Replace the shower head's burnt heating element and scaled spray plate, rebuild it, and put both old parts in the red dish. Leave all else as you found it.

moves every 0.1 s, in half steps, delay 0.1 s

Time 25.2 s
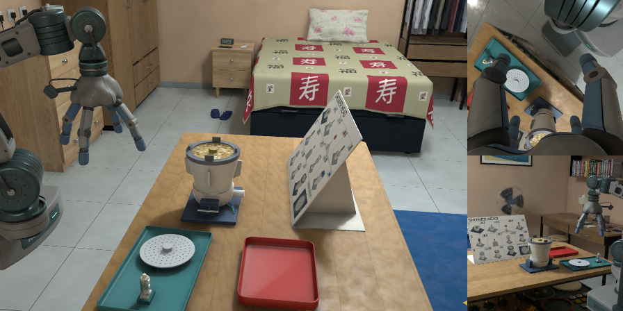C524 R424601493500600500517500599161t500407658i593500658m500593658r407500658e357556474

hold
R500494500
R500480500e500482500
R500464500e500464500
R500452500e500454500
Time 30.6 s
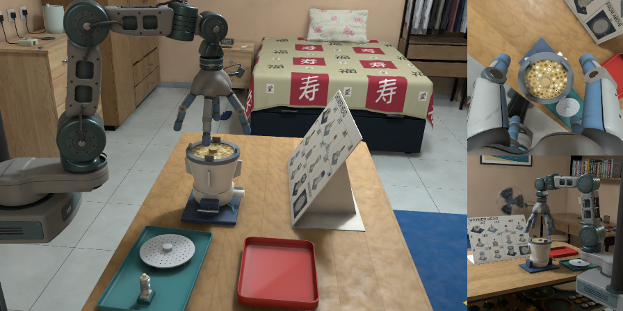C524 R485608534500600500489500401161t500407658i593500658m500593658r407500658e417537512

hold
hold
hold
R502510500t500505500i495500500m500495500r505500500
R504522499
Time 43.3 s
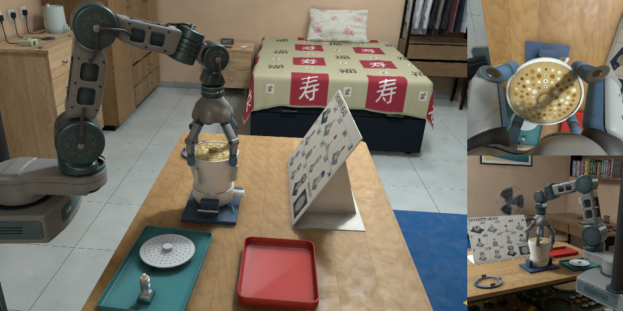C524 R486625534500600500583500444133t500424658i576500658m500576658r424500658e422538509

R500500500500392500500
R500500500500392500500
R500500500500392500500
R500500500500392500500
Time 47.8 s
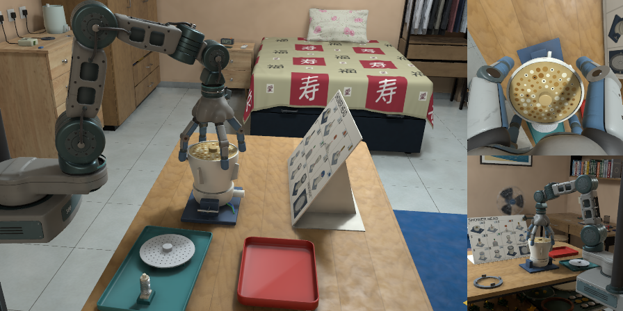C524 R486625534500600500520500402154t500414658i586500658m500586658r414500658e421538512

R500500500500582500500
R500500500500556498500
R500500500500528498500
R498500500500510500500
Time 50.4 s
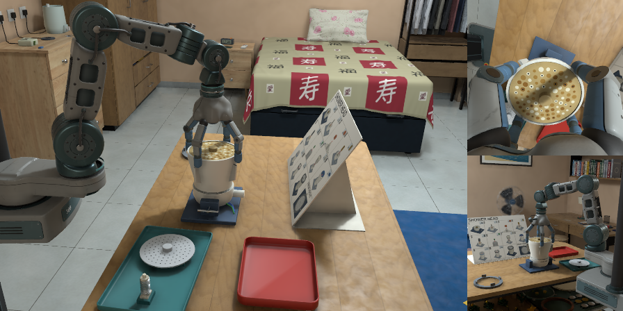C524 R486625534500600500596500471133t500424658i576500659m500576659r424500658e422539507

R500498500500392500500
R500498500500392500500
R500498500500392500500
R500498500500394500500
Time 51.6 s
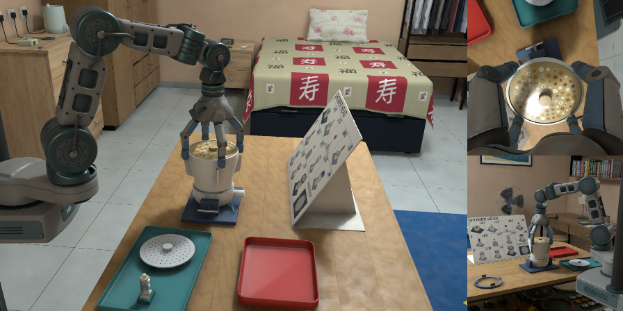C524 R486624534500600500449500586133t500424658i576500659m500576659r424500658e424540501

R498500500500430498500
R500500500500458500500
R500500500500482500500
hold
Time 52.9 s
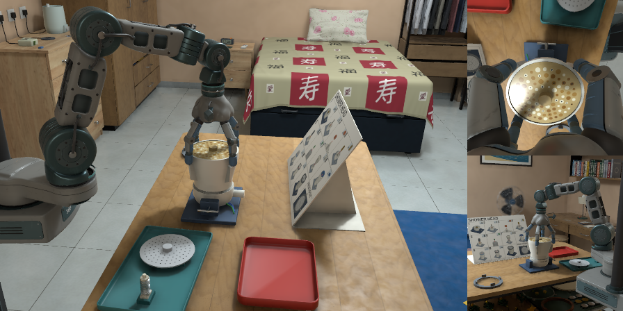C524 R486625534500600500445500584149t500416658i584500658m500584658r416500658e424540502

R500498500500604500500i501500499m500501499r499500499e498500500
R500500500500606500500
R500500498500608500500
R500500500500608500500
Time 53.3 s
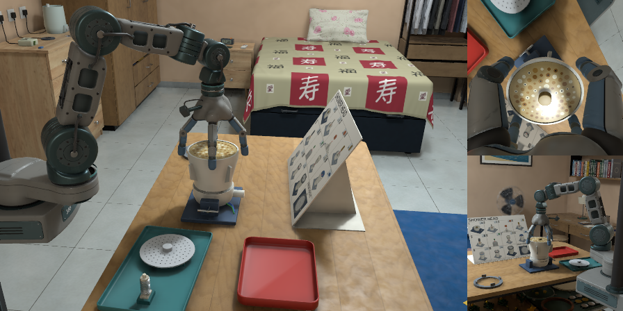C524 R486624534500600500518500598153t500414658i586500657m500586657r414500657e424540503

R500500500500606500500
R500500500500606500500
R500500500500606500500
R500500500502606500500
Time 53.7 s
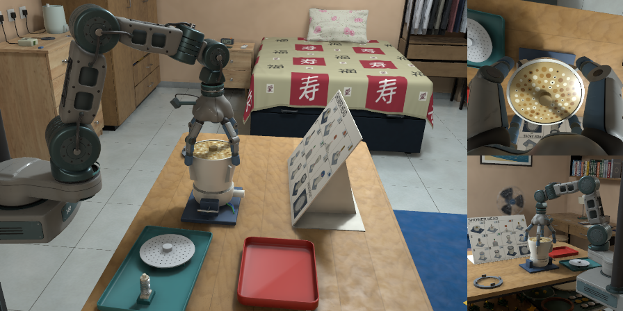C524 R486624534500600500583500556153t500414658i586500657m500586657r414500657e423539505

R500500500502606500500
R500500500500606500500
R500500500500606500500
R500500500500606500500
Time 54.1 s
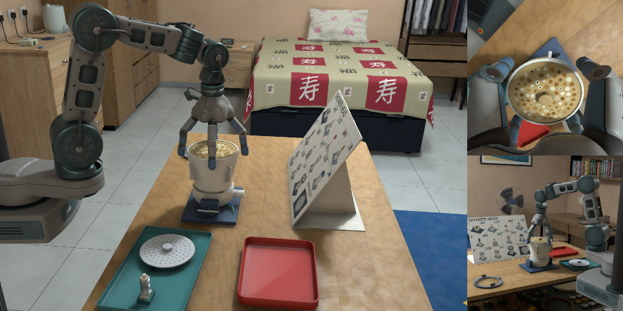C524 R486624534500600500598500481153t500414658i586500657m500586657r414500657e422539507

R500498498500606500500
R500500500500606500500
R500500500502606500500e498498507
R500500500502606500500
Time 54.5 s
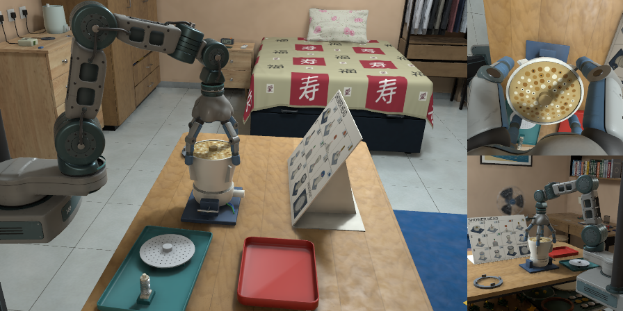C524 R486624534500600500556500417153t500414658i586500657m500586657r414500657e421538510

R500500498500606500500
R500500502500602500500
R500500502500582500500
R500500498500558500500
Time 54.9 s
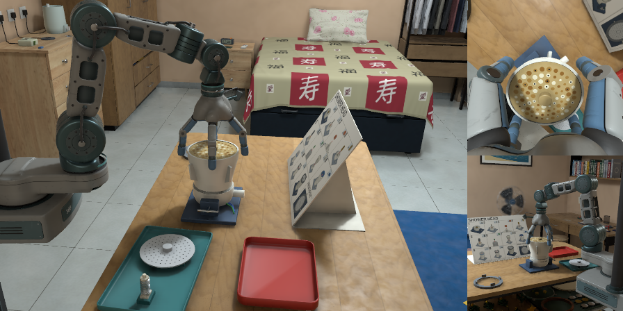C524 R486624534500600500484500401153t500414658i586500657m500586657r414500657e420538513

R500500498500530500500
hold
R500500500500500500500
hold
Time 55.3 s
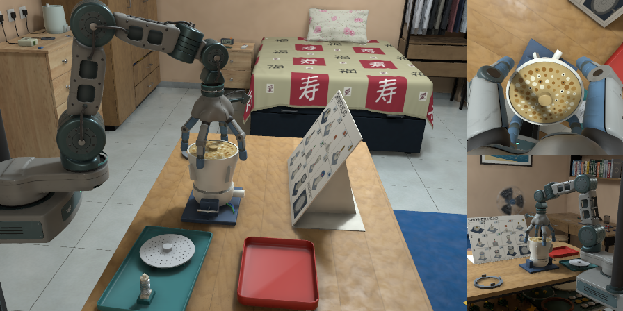C524 R486624534500600500466500406153t500414658i586500657m500586657r414500657e420538514

hold
Rt500511499i488500500m500488500r513500500
hold
Rt500511500i489500500m500489500
Rt500503502i493500502m500493502r508500502
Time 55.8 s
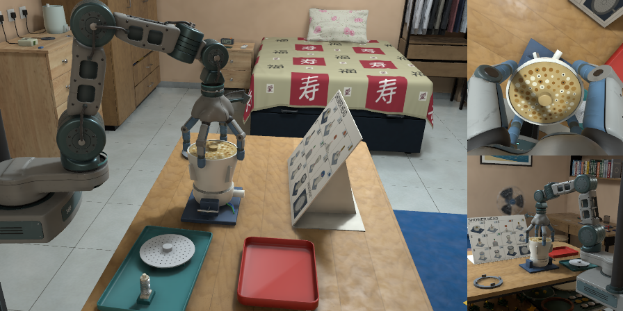C524 R486625534500600500466500406137t500423657i578500657m500578657r422500657e420538514

Rt500512503i479500503m500479503r522500503
Rt500521502i466500501m500466501r535500501
R500500500500488500500t500522501i465500500m500465500r536500500
R500500500500466500500
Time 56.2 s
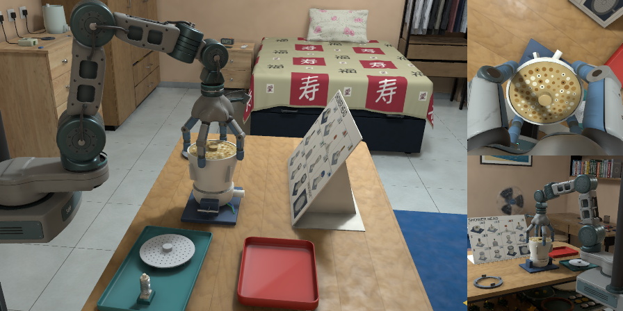C524 R486624534500600500469500405134t500424658i576500658m500576658r424500658e420538513

R500500500500438500500
R500500500500412500500
R500500500500396500500
R500500500500392500500
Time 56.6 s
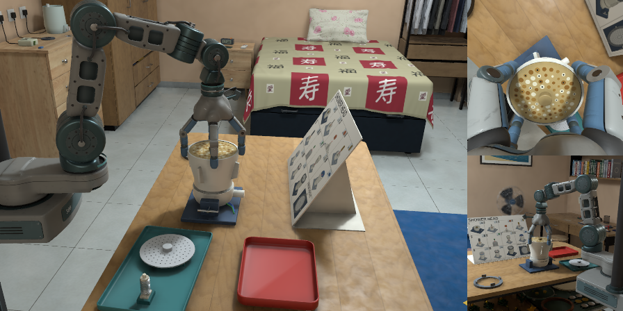C524 R486624534500600500527500404133t500424658i576500658m500576658r424500658e421538511

R500500500500392500500
R500500500500392500500
R500500500500392500500
R500500500500392500500e505504480
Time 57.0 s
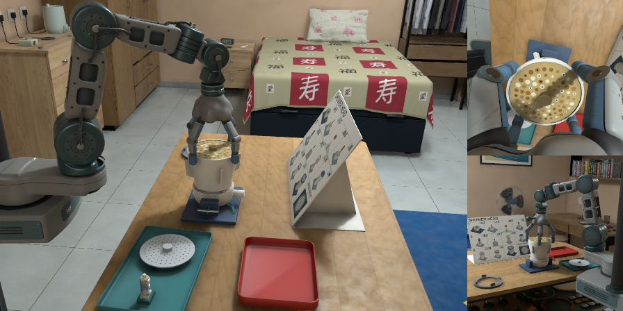C524 R486624534500600500588500452133t500424658i576500658m500576658r424500658e422538508

R500500500500392500500
R500500500500392500500
R500500500500394500500
R500498500500394500500
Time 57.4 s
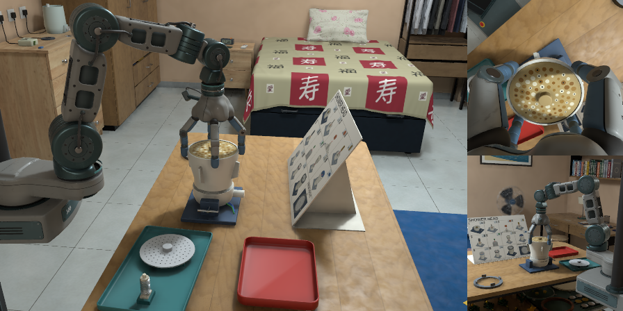C524 R486624534500600500596500530133t500424658i576500658m500576658r424500658e423539505

R500498500500392500500
R500500500500392498500
R500500500500392498500
R500498500500392500500
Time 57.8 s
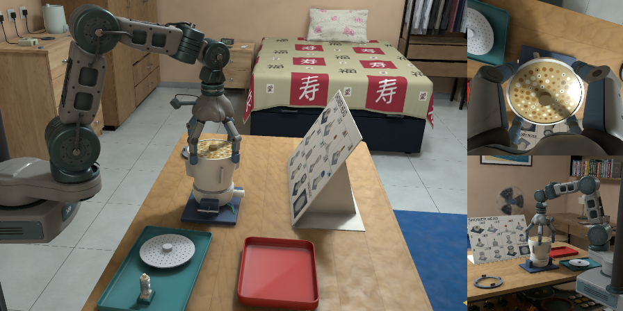C524 R486624534500600500545500589133t500424658i576500658m500576658r424500658e423540503

R500498500500392500500
R498500500500392500500
R498498500500392500500
R498496500500394500500
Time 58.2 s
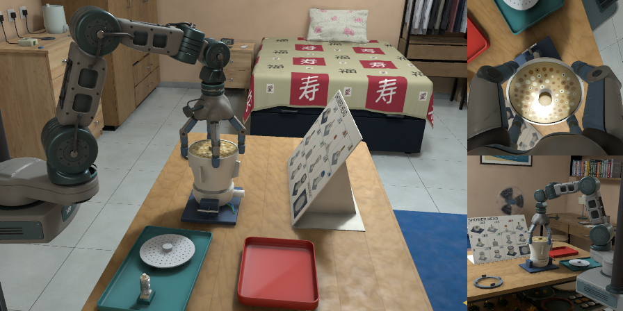C524 R486624534500600500468500595133t500424658i576500658m500576658r424500658e424540502

R500496500502406500500
R500494500502430500500
R500496500500458500500
R498496500500482498500
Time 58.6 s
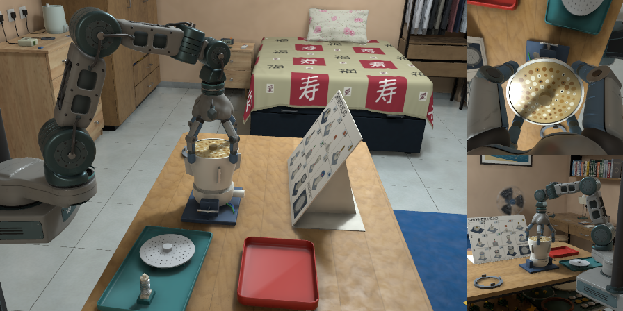C524 R486623534500600500424500565133t500424658i576500658m500576658r424500658e424541501

R500498500
hold
hold
R500486500
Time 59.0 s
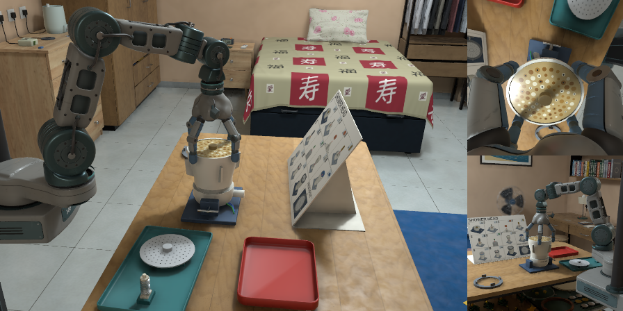C524 R486623534500600500423500563133t500424658i576500658m500576658r424500658e424541501

R498472500
R500452500500504500500
R500432500500512502500
R500410500500528502500
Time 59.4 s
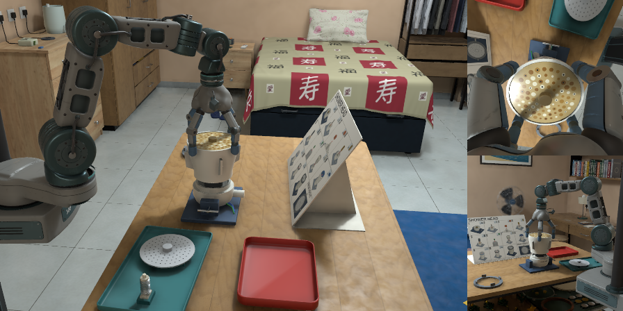C524 R486614534500600500425500566133t500424658i576500658m500576658r424500658e422540500

R501400506500544500500
R504418526498556500500
R508444550498566500500e522508538
R515474579500570500500e533512558
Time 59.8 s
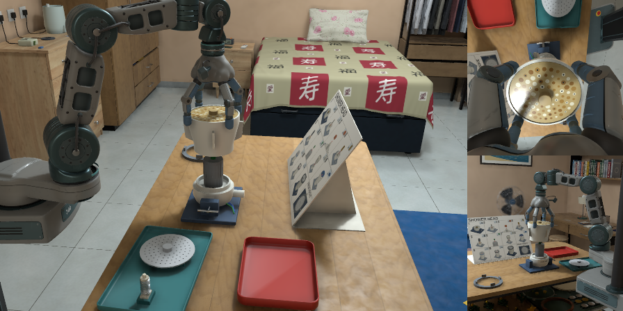C524 R487597539500600500456500590133t500424658i576500658m500576658r424500658e424540505

R520492598500570500500e536514578
R521506610500568500500e535516586
R520518606500568500500e533518583
R518542590500568500500e524516572
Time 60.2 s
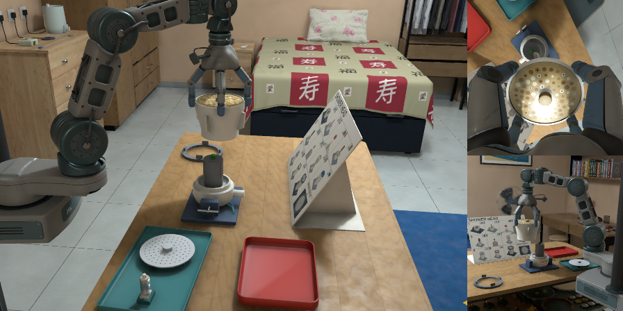C524 R491597561500600500506500600133t500424658i576500658m500576658r424500658e431543522

R515566579500570500500e521516561
R514582575500570500500
R513586569501568498500
R511590561501568498500
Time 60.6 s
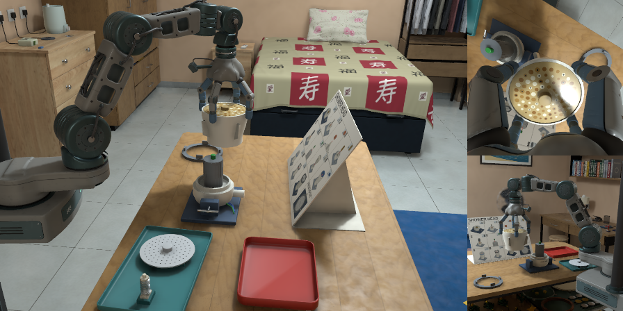C524 R494613577499600499554501584133t500424658i576500658m500576658r424500658e436548535

R509592555501566498500
R508592539502558500500
R506588525502546500500
R503570512502528500500
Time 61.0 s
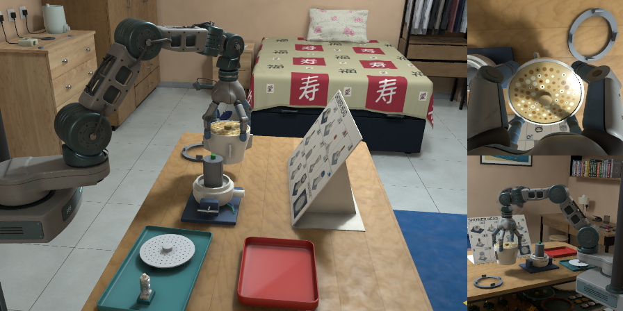C524 R496633586500600500584501554133t500424658i576500658m500576658r424500658e440553543

R501548504502512500500
R500526500
R500514500
hold
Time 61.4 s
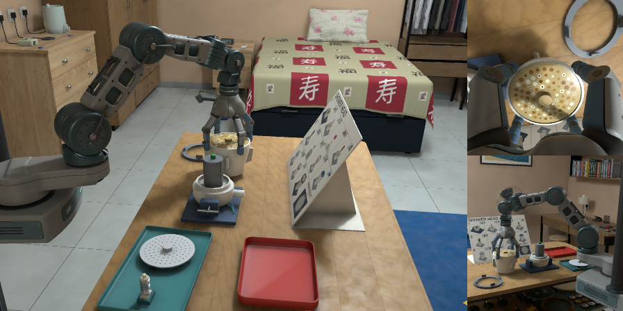C524 R496640587500600500587500549133t500424658i576500658m500576658r424500658e441555544

hold
hold
R500498498
R500502498
R502506500
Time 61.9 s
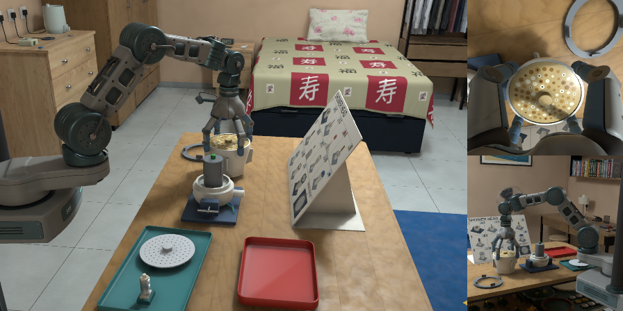C524 R496641587500600501587500549133t500424658i576500658m500576658r424500658e441555544

R502510500
R500510500
R500508498
R500504498m499465500
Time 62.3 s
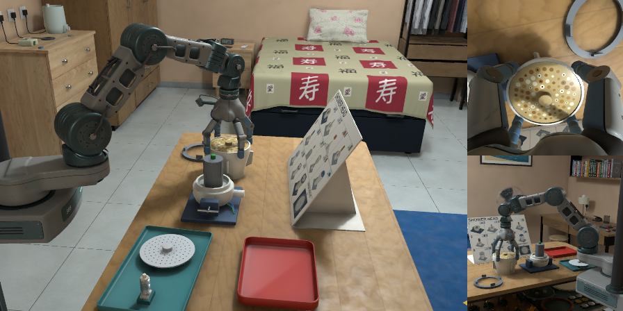C524 R496643587500600501587500549133t500424658i576500658m500576658r424500658e442555544

R500502500m499465500
Rm499465500
Rm499465500
Rm499465500
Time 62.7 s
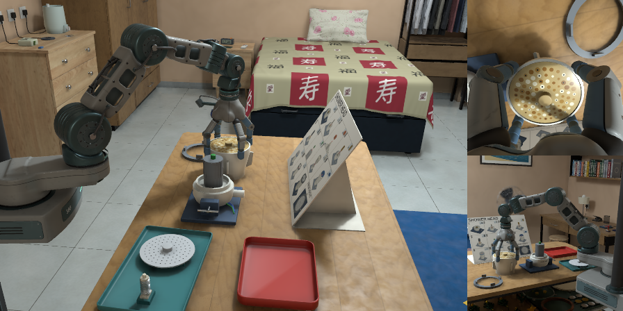C524 R496643587500600500587500549134t500423658i577500658m500577658r423500658e442555545

Rm499465500
Rt500510501i483500501m499483501r518500501
Rt500499500i501500500m500499500r501500500
Rt500498500i502500500m500502500r498500500
R500498498t500496500i504500500m500504500r496500500
R500492498t500492500i508500500m500509500r491500500
R500482498t500491500i509500500m500509500r491500500
R500472500t500494500i506500500m500506500r494500500
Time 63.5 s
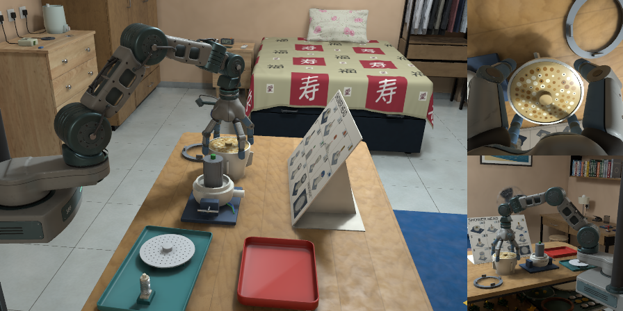C524 R496642586500600500587500549153t500414658i585500658m500586658r415500658e442555544

R500464502m500502500
R500468500498500500500
R500480500
R500490500
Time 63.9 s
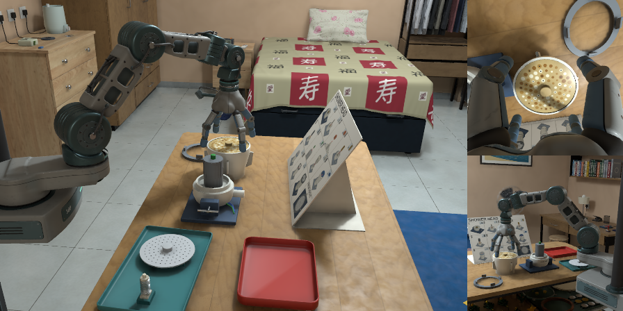C524 R496635587500600500587500549157t500412658i588500658m500588658r412500658e441554544

hold
hold
hold
R500490500t500505500i495500500m500495500r506500500
R499478496500502500500t500511500i489500500m500489500r512500500
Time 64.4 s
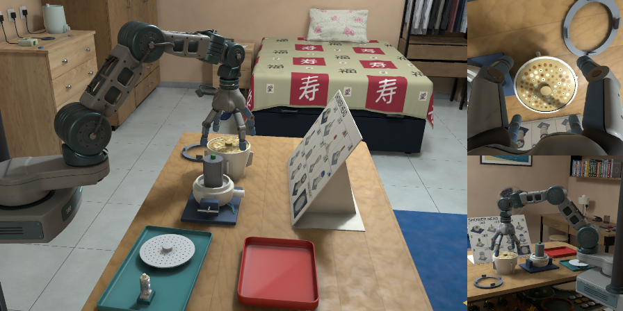C524 R496635586500600500587501549157t500412658i588500658m500588658r412500658e440553544

R497464486500506498500t500510500i489500500m500489500r511500500
R496452474500514500500t500510499i490500499m500490499r511500499
R491446455500538500500t500510499i490500499m500490499r511500499
R489448437500564500500t500510500i489500500m500489500r511500500
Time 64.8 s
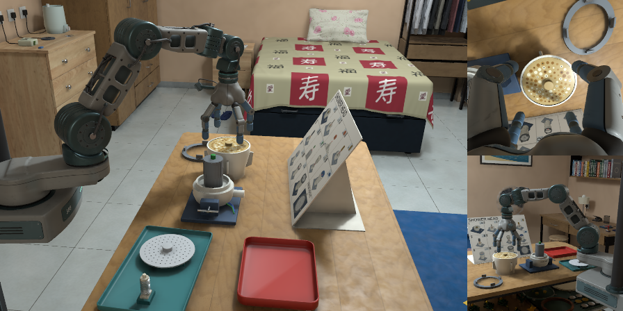C524 R495627583500600500591500542130t500426658i574500658m500575658r427500657e437549539

R485452423500584500500t500512500i488500500m500488500r513500500
R484456417500594502500t500512500i488500500m500488500r513500500
R482472412500600502500t500511500i488500500m500488500r512500500
R482486408500600500500t500512500i488500500m500488500r512500500
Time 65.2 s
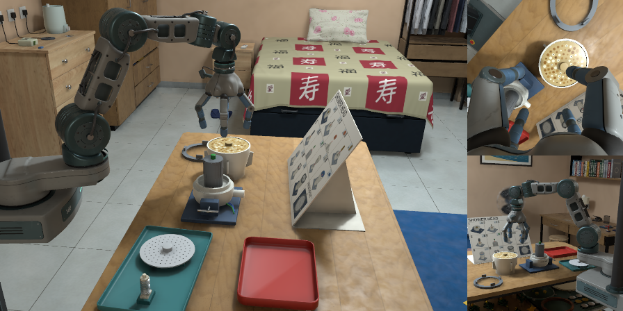C524 R492617567500600500598500480101t500441658i561500658m500561657r441500657e429542529

R481494406500600500500t500512500i488500500m500488500r512500500
R481498406500600502500t500503500i497500500m500497500r501500500
R482502408499602502500t500506499i490500499m500490499r510500499
R482508412499600502500t500504500i495500500m500495500r504500500
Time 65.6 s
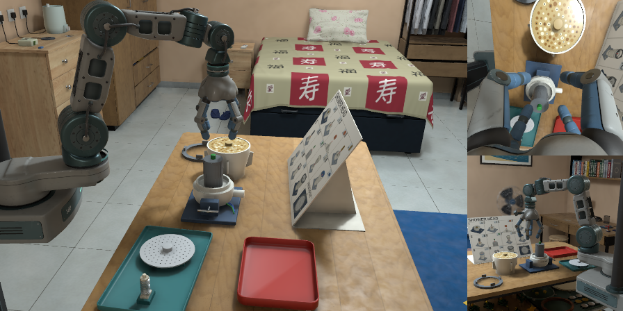C524 R488616547500600501559500419080t500451658i550500658m500550658r451500657e421538520

R488524433500600500500t500504500i495500500m500495500
R491542457500598500500t500507499i490500498m500490498r510500498
R498556482498584500500t500501500i499500500m500499500r500500501
R499562494498566500500t500499500r498500500
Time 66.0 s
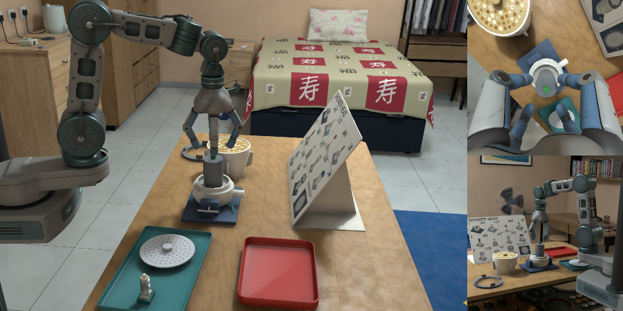C524 R486622534500600501491501400064t500458657i541500657m500541657r459500657e418538519

R500552498500540500500i504500501
R500536500500518500500r498500500
R500522500
R500514500
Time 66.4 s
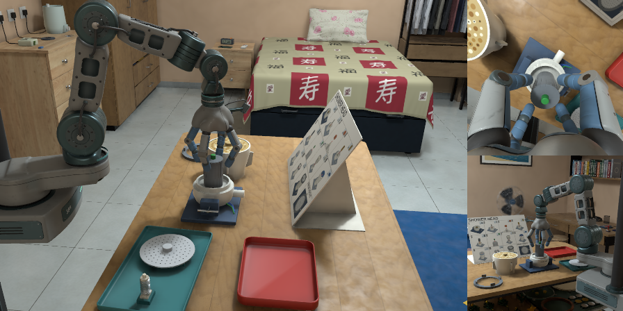C524 R486632534500600500466500406069t500456657i544500657m500544657r456500657e421539521

hold
hold
hold
Rt500511500i488500500m500488500r511500500
hold
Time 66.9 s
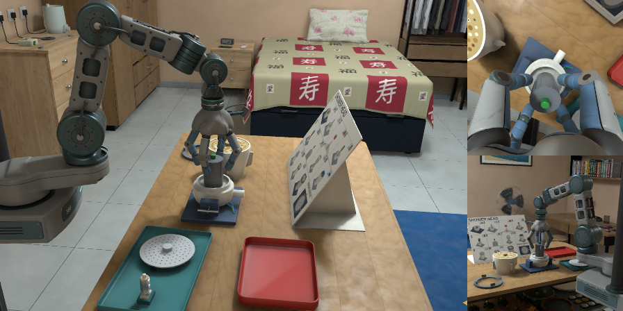C524 R486634534500600500466500406069t500456657i544500658m500544657r456500657e421539521

Rt500512500i488500500m500488500r512500500
Rt500502500i496500499m500496499r504500499
Rt500506497i489500495m500489495r510500496
Rt500512494i480500491m500481491r518500492
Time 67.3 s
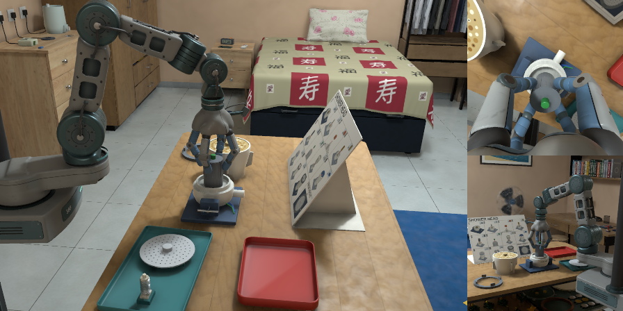C524 R486633534500600500466500406050t500466658i535500658m500534658r465500658e421539521

Rt500514494i478500490m500478490r521500491
Rm500479491
R500498500500488500500i479500491
R500498500500466500500
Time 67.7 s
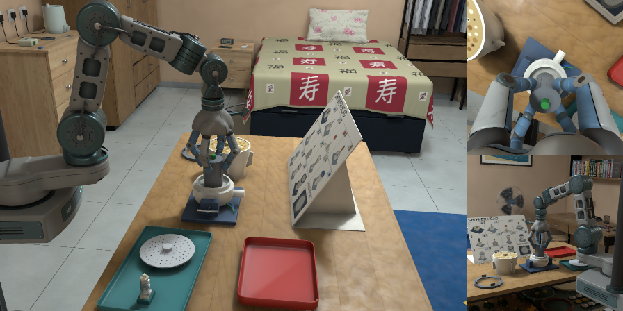C524 R486634534500600500467500406047t500467656i533500657m500533657r467500657e422539521

R500498500500438500500
R500498500500412498500
R500498500500396500500e502500475
R500498500500392500500
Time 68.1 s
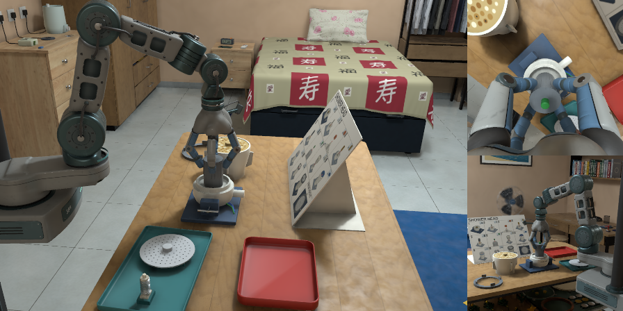C524 R486634534500600499516499401047t500467656i533500657m500533657r467500657e422539518

R500498500500392500500
R500498500500392500500
R500498500500392500500
R500498500500392500500
